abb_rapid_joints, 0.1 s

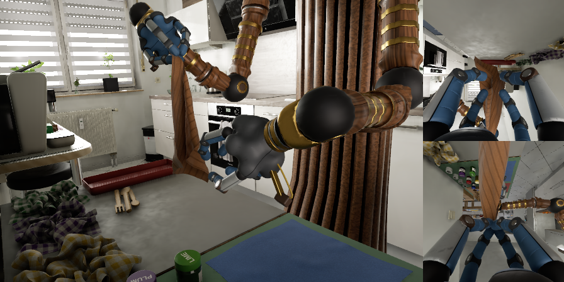R joints -8 17 16 117 64 -113 -98, 612 -38 1160, 10 86 -49, -67 42 61, 7, tips 0 -14 177, 6 -2 174, 1 13 175, -10 2 175. L joints 47 15 -40 84 73 -97 -133, 627 138 910, 2 -89 -45, 70 33 -64, 46, tips 0 33 179, 33 0 179, 0 -32 179, -33 0 178. Torso joints 493. Base. Camera 1007 630 1100, -58 -79 -22, -80 60 -5
T_ROB_R: MoveAbsJ [-8.3,16.5,16.1,117.1,64.2,-112.6,-98.2], vmax, fine, tool0;
T_ROB_R: g_MoveTo 7.2;
T_ROB_R: Set_thumb [0.0,-14.3,176.9];
T_ROB_R: Set_index [6.4,-1.6,173.7];
T_ROB_R: Set_middle [0.6,12.6,175.4];
T_ROB_R: Set_ring [-9.7,1.5,175.3];
T_ROB_L: MoveAbsJ [46.5,14.9,-39.8,84.0,72.9,-97.2,-133.0], vmax, fine, tool0;
T_ROB_L: g_MoveTo 45.7;
T_ROB_L: Set_thumb [0.0,32.9,179.0];
T_ROB_L: Set_index [33.2,-0.2,178.6];
T_ROB_L: Set_middle [0.1,-32.4,178.8];
T_ROB_L: Set_ring [-32.7,-0.1,178.5];
Set_torso [493.1];
Set_base [0.0,0.0,0.0];

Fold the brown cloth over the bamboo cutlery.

T_ROB_R: MoveAbsJ [-8.3,16.4,16.0,117.3,64.3,-113.0,-98.2], vmax, fine, tool0;
T_ROB_R: g_MoveTo 0.0;
T_ROB_R: Set_thumb [0.0,-6.3,172.6];
T_ROB_R: Set_index [-1.7,-0.3,168.7];
T_ROB_R: Set_middle [0.0,1.2,168.8];
T_ROB_R: Set_ring [1.6,0.3,168.7];
T_ROB_L: MoveAbsJ [44.8,17.2,-40.2,81.2,74.6,-97.2,-134.5], vmax, fine, tool0;
T_ROB_L: g_MoveTo 45.9;
T_ROB_L: Set_thumb [0.0,32.3,178.8];
T_ROB_L: Set_index [33.3,-0.2,178.6];
T_ROB_L: Set_middle [0.0,-32.8,178.9];
T_ROB_L: Set_ring [-33.0,-0.1,178.6];
Set_base [0.2,0.1,0.0];
